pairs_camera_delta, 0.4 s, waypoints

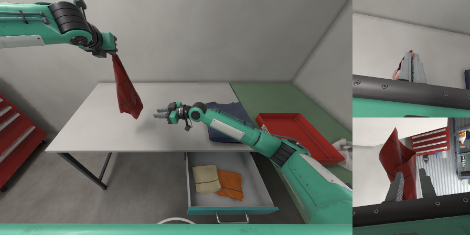R -94 -22 655, -91 2 42, -30 68 -67, 29. L -265 -272 535, 0 -18 98, 100 -1 0, 2. Base. Head 0 45. Camera 1469, 0 -70 -71

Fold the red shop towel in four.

L: position x=+0 y=+0 z=+0 rotation rx=+0.0 ry=+0.0 rz=+0.1 grip=-2 | base forward=+0 left=+0 turn_left=+0.0 | head pan=+0.0 tilt=+0.1
